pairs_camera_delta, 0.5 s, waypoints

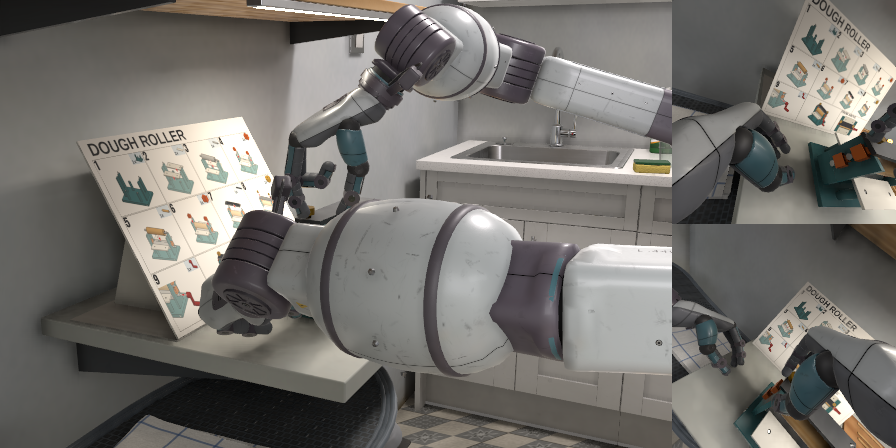R -18 -25 1008, -3 97 25, -99 -6 12, 20, tips 22 30 153, 23 86 155, 9 54 93. L -78 114 937, 43 32 84, 90 -20 -39, 24, tips 22 -36 153, 30 -80 155, 6 -80 155. Base. Camera 1249, 0 -97 -23

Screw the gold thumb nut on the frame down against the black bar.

R: position x=-6 y=-8 z=+33 rotation rx=-0.3 ry=-0.7 rz=+0.6 grip=-1 thumb thumb_x=+0 thumb_y=-1 thumb_z=+0 index index_x=+0 index_y=+1 index_z=+0 middle middle_x=+0 middle_y=-1 middle_z=+0 | L: position x=+0 y=-1 z=+1 grip=-1 thumb thumb_x=+0 thumb_y=+0 thumb_z=+0 index index_x=+0 index_y=+0 index_z=+0 middle middle_x=+0 middle_y=-1 middle_z=+0 | base forward=+0 left=+0 turn_left=+0.0
